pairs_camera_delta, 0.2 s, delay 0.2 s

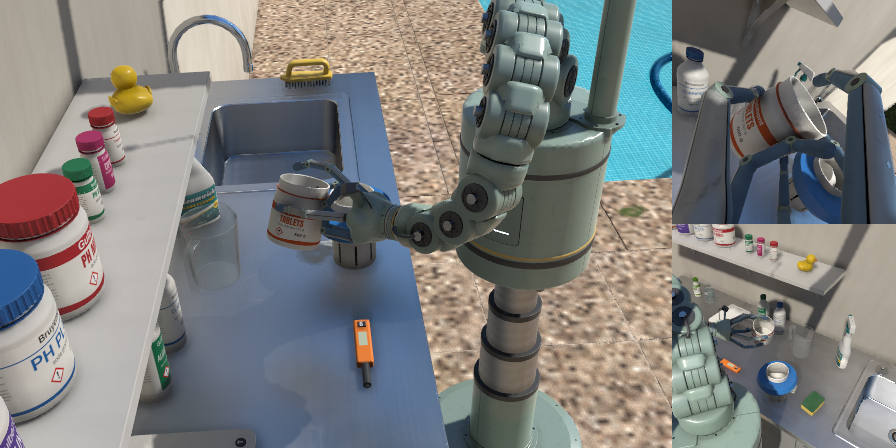R -58 -32 1388, -75 -14 65, 66 -6 75, 102, tips 0 -57 195, 71 -23 191, 32 44 196, -35 48 195, 37 12 115. Camera 1008, -5 -82 -57

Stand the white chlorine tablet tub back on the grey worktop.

position x=+2 y=+66 z=+29 rotation rx=+11.5 ry=-4.9 rz=-9.8 grip=-15 thumb thumb_x=+0 thumb_y=+16 thumb_z=-1 index index_x=+0 index_y=+0 index_z=+0 middle middle_x=-8 middle_y=-11 middle_z=-1 ring ring_x=+7 ring_y=-11 ring_z=+0 little little_x=+0 little_y=+0 little_z=+0
